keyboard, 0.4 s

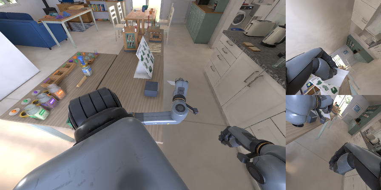R 377 480 119, 0 100 0, 19 0 98, 0, tips 16 41 123, 24 52 125, 6 50 124, -13 51 121. L 243 433 438, 20 57 79, -13 82 -56, 0, tips 16 -42 122, 24 -52 124, 6 -55 124, -13 -52 121. Base. Head 56 51. Camera 1487, 0 77 64, 100 0 0

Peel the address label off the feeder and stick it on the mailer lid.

L> d20 r23 s42 e25
